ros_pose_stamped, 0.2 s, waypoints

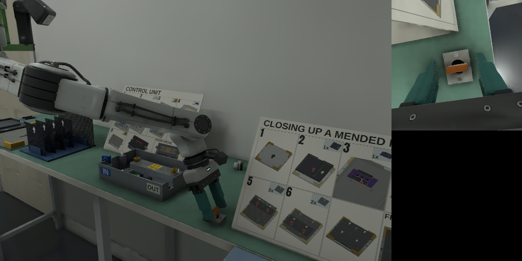R 848 -427 33, 22 -37 -90, -86 -50 0, 56. Base. Camera 492 -1010 452, 43 85 -29, 89 -45 1
pose: {position: {x: 0.8484, y: -0.4266, z: 0.0331}, orientation: {x: 0.846, y: -0.486, z: 0.191, w: 0.109}}
gripper: {position: 0.0558}
base: {forward: 0.0000, left: 0.0000, turn_left: 0.000}

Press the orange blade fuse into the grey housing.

pose: {position: {x: 0.8481, y: -0.4275, z: 0.0327}, orientation: {x: 0.846, y: -0.487, z: 0.191, w: 0.109}}
gripper: {position: 0.0158}
